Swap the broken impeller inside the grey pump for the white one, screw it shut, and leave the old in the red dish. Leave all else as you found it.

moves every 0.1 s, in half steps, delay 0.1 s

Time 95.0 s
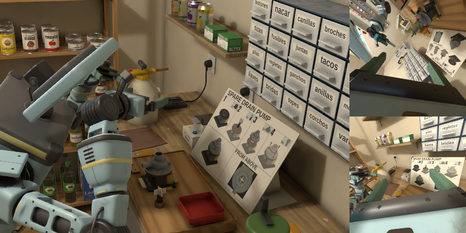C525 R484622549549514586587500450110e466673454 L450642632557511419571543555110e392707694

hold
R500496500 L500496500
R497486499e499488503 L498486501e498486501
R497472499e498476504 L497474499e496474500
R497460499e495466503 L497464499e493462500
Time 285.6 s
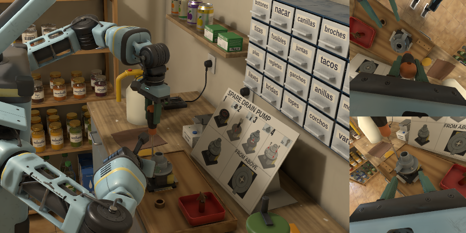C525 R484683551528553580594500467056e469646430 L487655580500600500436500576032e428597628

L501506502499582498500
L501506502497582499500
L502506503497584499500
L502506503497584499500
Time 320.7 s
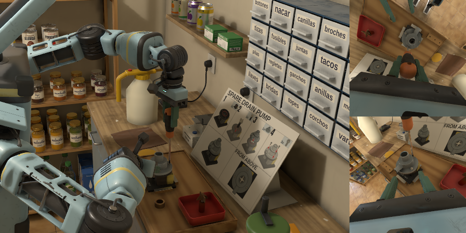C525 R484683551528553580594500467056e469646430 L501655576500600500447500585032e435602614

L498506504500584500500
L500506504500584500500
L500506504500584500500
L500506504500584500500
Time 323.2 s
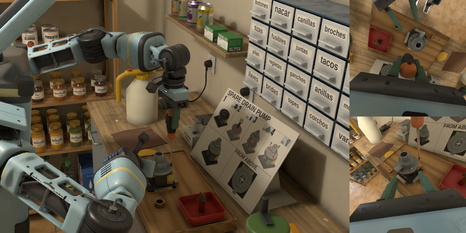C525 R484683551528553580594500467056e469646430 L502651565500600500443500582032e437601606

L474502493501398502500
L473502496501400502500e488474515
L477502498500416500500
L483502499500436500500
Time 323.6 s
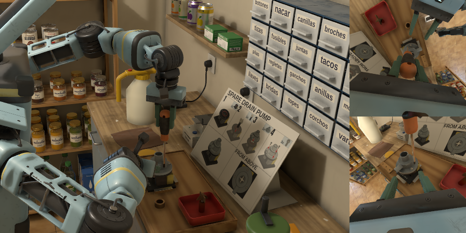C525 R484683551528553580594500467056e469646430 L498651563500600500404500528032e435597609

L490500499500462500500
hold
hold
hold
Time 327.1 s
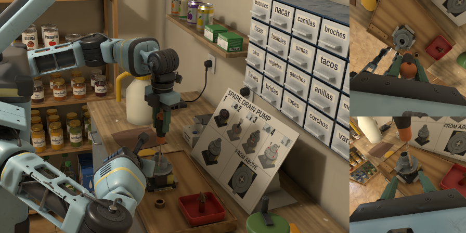C525 R484683551528553580594500467056e469646430 L495655565500600500570501429032e437608614

L502508496497618499500
L501508494498596501500
L501508497500550500500
hold
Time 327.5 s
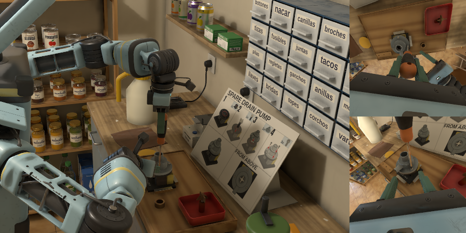C525 R484683551528553580594500467056e469646430 L495655564500600501493501400032e437610613

hold
L500502500
L502496499498492501500
L501494502498450501500
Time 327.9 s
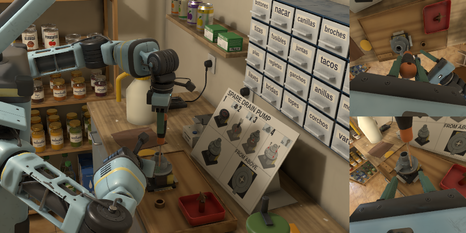C525 R484683551528553580594500467056e469646430 L495655564500600501492501400032e438610613

L499496503500406500500
L499500506500388500500
L499500506500388500500
L498498504500388500500e496486505
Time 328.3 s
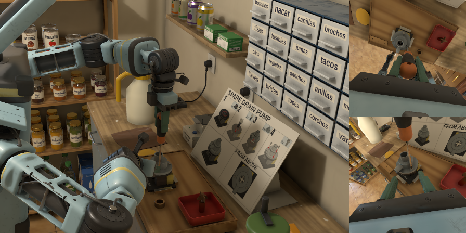C525 R484683551528553580594500467056e469646430 L495654564500600500547500412032e437609613

L498500501500386500500
L496500500502386499500
L496500500501388502500
L496500500500388500500
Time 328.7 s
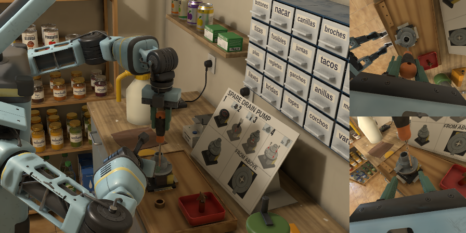C525 R484683551528553580594500467056e469646430 L494654565500600500599500488032e436607614

L497500499500388500500
L497500499500388500500
L496500498501386502500
L496500498501386502500
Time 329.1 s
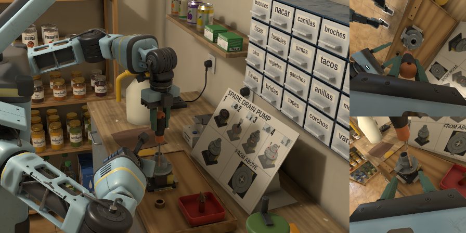C525 R484683551528553580594500467056e469646430 L494654565500600500581500558032e436605615

L498500497502388499500
L500500496502388499500e497482495
L500500496501384502500
L500500496501382502500
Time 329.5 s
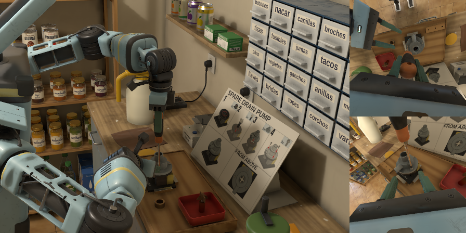C525 R484683551528553580594500467056e469646430 L493654564500600500498500600032e435602614

L501500494500382500500
L502500496502382499500
L503500498503382501500
L505500497500380500500
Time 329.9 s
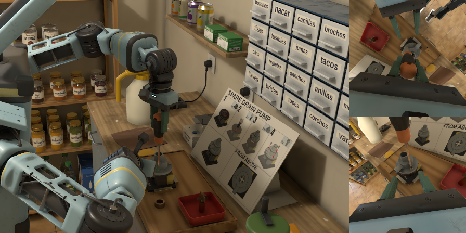C525 R484683551528553580594500467056e469646430 L493654563500600500421500561032e435599612

L506500498500380500500
L504502500500406500500
L500508500500452500500
L499512498
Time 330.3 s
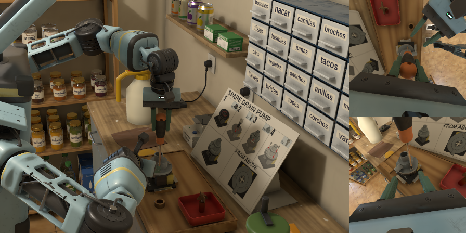C525 R484683551528553580594500467056e469646430 L494654563500600500401500490032e435597610

hold
hold
L498508501498550501500
L496508500498600501500e501510509
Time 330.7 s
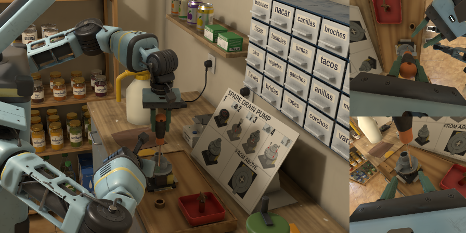C525 R484683551528553580594500467056e469646430 L494654562500600500400500492032e435597610

L496508500498618501500
L495508503498622501500
L496508505498622501500
L496508505498622501500
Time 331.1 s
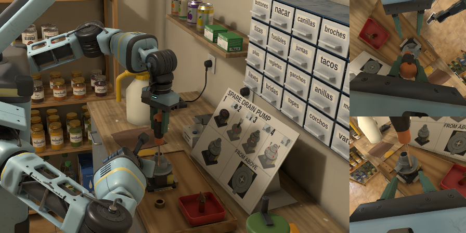C525 R484683551528553580594500467056e469646430 L493654563500600500430500571032e435599612

L499508506498622501500
L499508506498620501500
L500508504497618499500
L500508504497616499500
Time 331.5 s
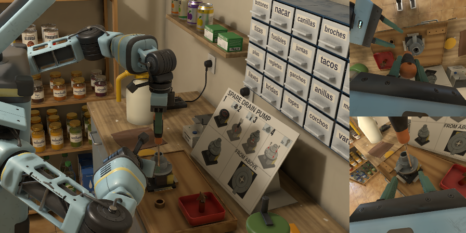C525 R484683551528553580594500467056e469646430 L493655564500600500511500599032e436602614

L502508503500616500500
L502508503500616500500
L505508504498614501500
L505508504498614501500
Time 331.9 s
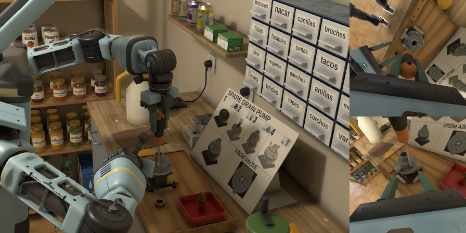C525 R484683551528553580594500467056e469646430 L493655565500600501583499556032e436605615

L504508502497616499500e501508502
L506508501497616499500e501508502
L504508500498616501500
L505508497500614500500
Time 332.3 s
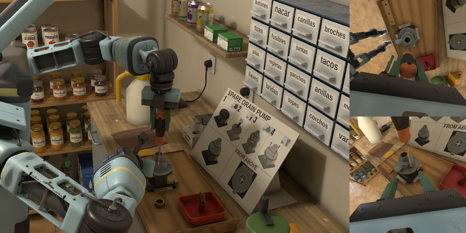C525 R484683551528553580594500467056e469646430 L494655565500600500599500485032e436607615

L503508498500614500500
L502508496498616501500
L502508496498616501500
L501510494498618501500
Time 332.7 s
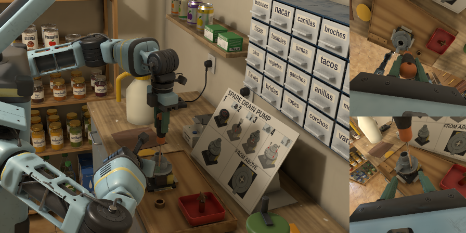C525 R484683551528553580594500467056e469646430 L495655565500600500554500416032e437609614

L501510497498598501500
L499508498498552501500
L500508500498516501500
hold
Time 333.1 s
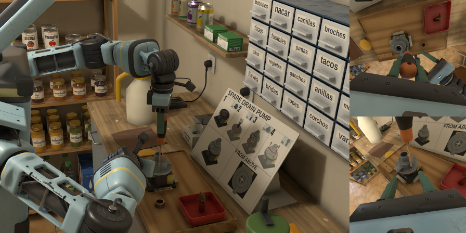C525 R484683551528553580594500467056e469646430 L495655564500600500491500400032e437610613

hold
L500502500500502500500
L500496500500494500500
L501496502500452500500
L500496504500406500500
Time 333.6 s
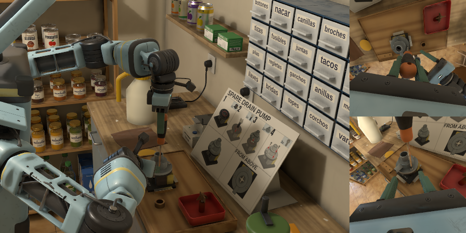C525 R484683551528553580594500467056e469646430 L495655564500600500493500400032e437610613

L499498506500388500500
L498500504500386500500
L498500504500388500500e496488505
L497500502500388500500
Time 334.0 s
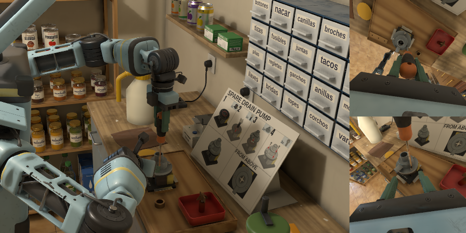C525 R484683551528553580594500467056e469646430 L495654565500600500565500424032e437609614

L494500502500388500500
L494502502501388502500
L496500500501388502500
L497498499500386500500
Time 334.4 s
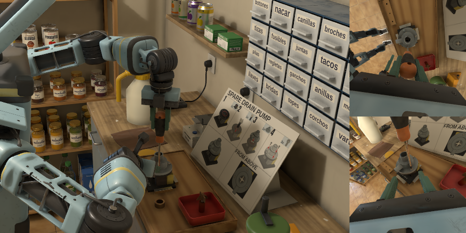C525 R484683551528553580594500467056e469646430 L494654565500600500600500498032e436606615

L496500498500386500500
L496500498500388500500
L498500497503386501500
L498500497503386501500e498482494
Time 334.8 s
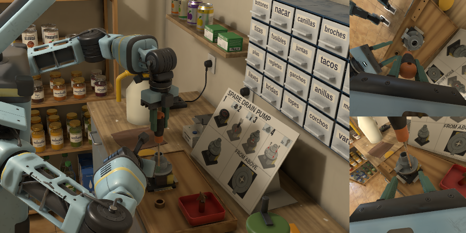C525 R484683551528553580594500467056e469646430 L493654565500600500575500567032e436604615

L498500494500388500500
L498500494500386500500
L501498494500382500500
L502500496503380501500
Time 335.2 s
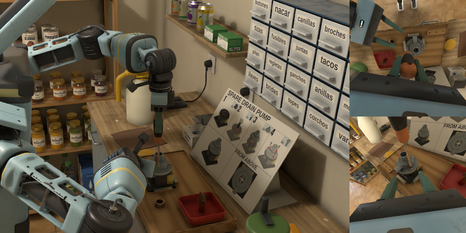C525 R484683551528553580594500467056e469646430 L493654564500600500487500599032e435601614

L502502496503382501500
L504500495500382500500
L506498498500382500500
L506500501500382500500
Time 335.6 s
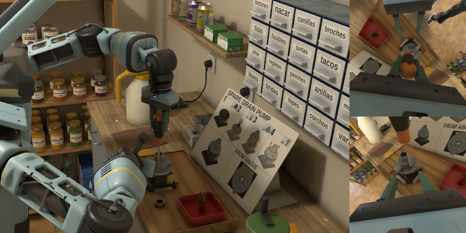C525 R484683551528553580594500467056e469646430 L493654562500600500414500552032e435598612

L504502500502404499500e497482488
L502510499501450502500
L499512498
L500510500
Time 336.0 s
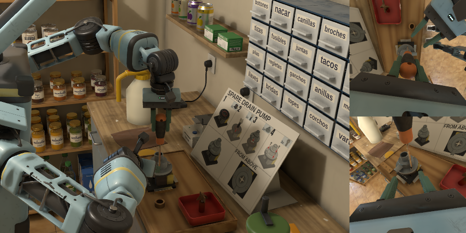C525 R484683551528553580594500467056e469646430 L494654562500600500401500488032e435596610

hold
hold
hold
L497510499500550500500
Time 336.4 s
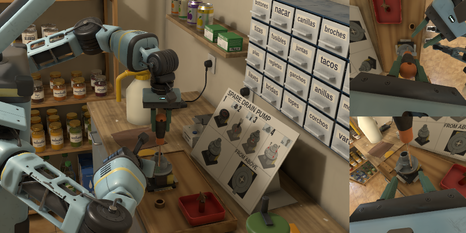C525 R484683551528553580594500467056e469646430 L494654562500600500401500487032e435596610

L494510502499600498500
L495508503497618499500
L496506505498622501500
L498506504498622501500
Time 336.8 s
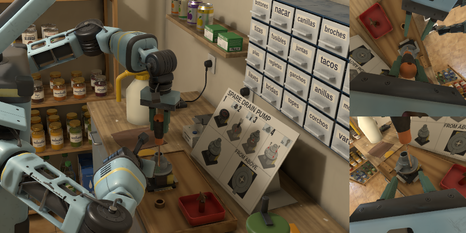C525 R484683551528553580594500467056e469646430 L493655563500600500410500543032e435598612

L498506504498620501500
L499506506500622500500
L499506506499620498500
L502506506497618499500
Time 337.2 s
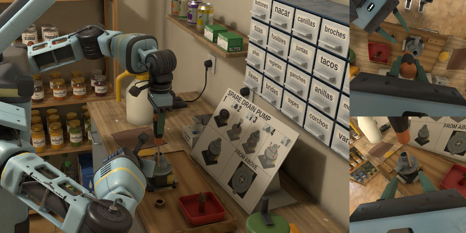C525 R484683551528553580594500467056e469646430 L493655563500600500479500598032e435602614

L503506505498616501500
L503506505500614500500
L502506503499616498500e500508504
L504506502497616499500
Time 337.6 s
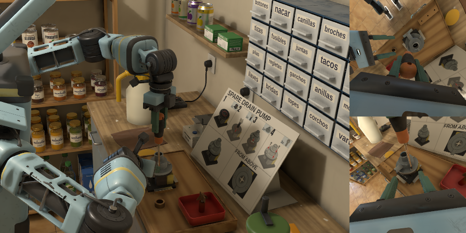C525 R484683551528553580594500467056e469646430 L493655564500600500560500580032e436605615

L506506501498616501500
L506506501498616501500
L504506500497616499500
L504508500497614499500
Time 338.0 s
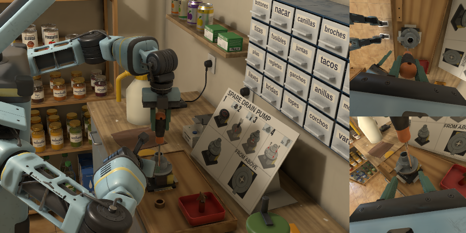C525 R484683551528553580594500467056e469646430 L494655565500600500600500506032e436606614

L503508498497614499500
L504508495500614500500
L504508495500614500500
L502508496498616501500
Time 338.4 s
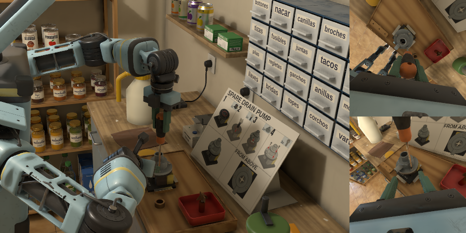C525 R484683551528553580594500467056e469646430 L495655565500600500570500429032e437609614

L501508497498618501500
L500508496498598501500
L499508498498552501500
hold
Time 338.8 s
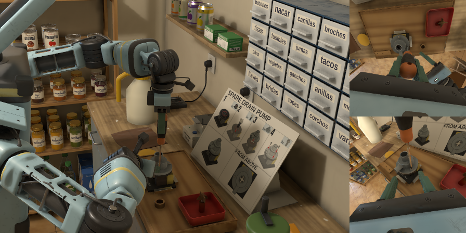C525 R484683551528553580594500467056e469646430 L495655564500600500497500400032e437610613

L500508500
hold
L500504500
L500498500
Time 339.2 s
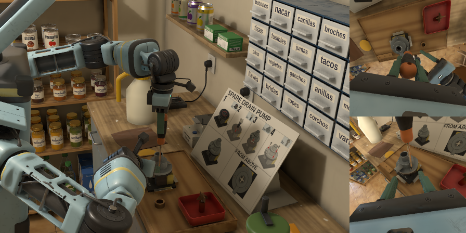C525 R484683551528553580594500467056e469646430 L495655564500600500491500400032e437610613

L500494500500478500500
L499494503500432500500
L499498506500398500500e498486504
L499500506500388500500
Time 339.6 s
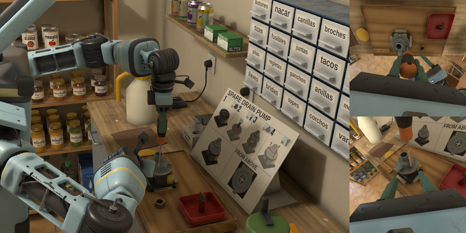C525 R484683551528553580594500467056e469646430 L495654564500600500514500401032e437610613

L499498503500386500500
L498498504500386500500
L495500503501388502500
L494502502501388502500
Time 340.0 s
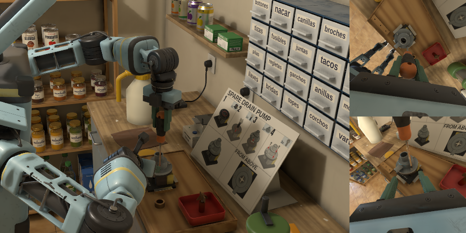C525 R484683551528553580594500467056e469646430 L495654565500600500589500455032e437607614

L496500500500388500500
L497500499502388499500
L496500500500386500500
L496500498500388500500
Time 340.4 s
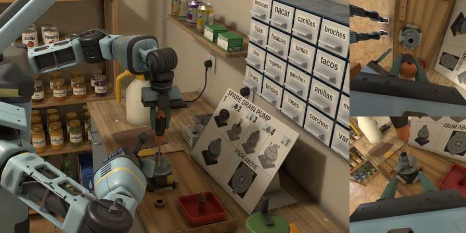C525 R484683551528553580594500467056e469646430 L494654565500600500593500538032e436605615

L496500498500388500500
L497500495501388502500
L497500495501386502500e497482492
L500500496503386501500
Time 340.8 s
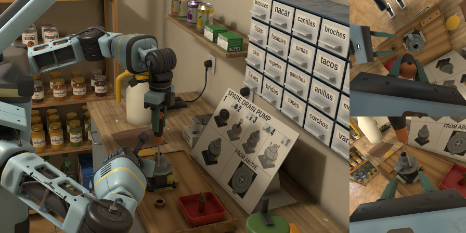C525 R484683551528553580594500467056e469646430 L493654564500600500532500595032e436603615

L500500496502382499500
L501500494500380500500
L501500494500382500500
L504500495503382501500
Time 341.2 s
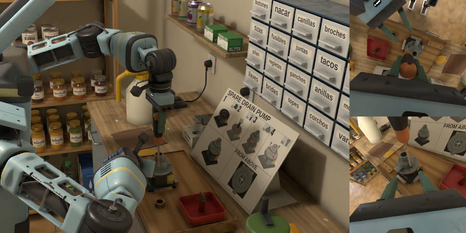C525 R484683551528553580594500467056e469646430 L493654563500600500447500585032e435600613

L505500497503382501500
L505500497500382500500
L504500500500384500500
L503504501500422500500
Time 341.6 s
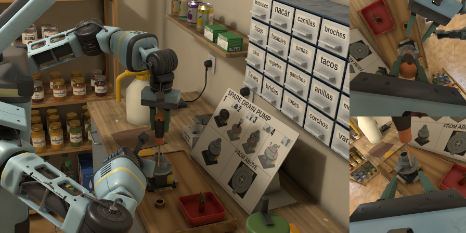C525 R484683551528553580594500467056e469646430 L494654562500600500401500512032e435597611

L502510499500470500500
L500510500
L500508500500500500500
hold
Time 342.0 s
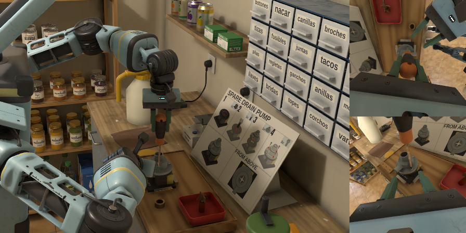C525 R484683551528553580594500467056e469646430 L494654562500600500401500487032e435596610

hold
L498508501500550500500
L496508500498600501500
L495508503498620501500
L495506503498620501500
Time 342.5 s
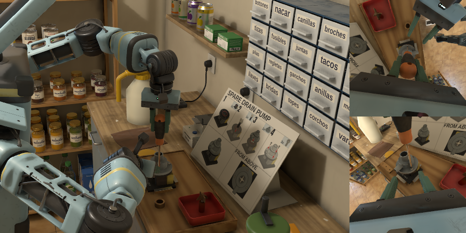C525 R484683551528553580594500467056e469646430 L494655562500600500403500523032e435598611

L496506505498620501500e500512512
L496506505498622501500
L499506506498622501500
L499506506500620500500
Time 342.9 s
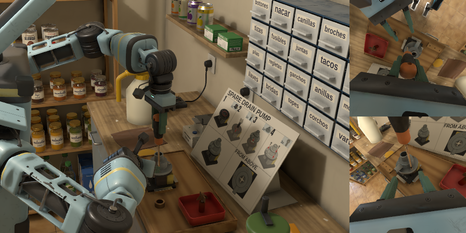C525 R484683551528553580594500467056e469647430 L493655563500600500447500585032e435600613

L502506506497618499500
L502506506497616499500
L503506505499616498500
L504506502500614500500
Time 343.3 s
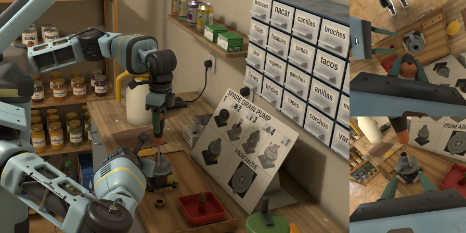C525 R484683551528553580594500467056e469646430 L493655564500600500532500595032e436604615

L507506503500614500500
L504506502497616499500
L506506501497616499500
L506506501497614499500e502508499
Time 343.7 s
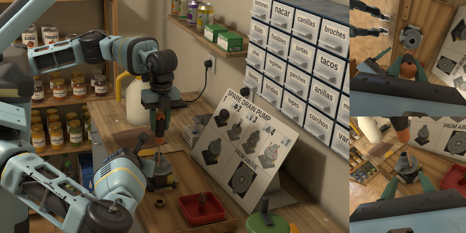C525 R484683551528553580594500467056e469646430 L494655565500600501593500538032e436606615

L506506498498614501500
L505506497500614500500
L504506495499616498500
L502506496497616499500
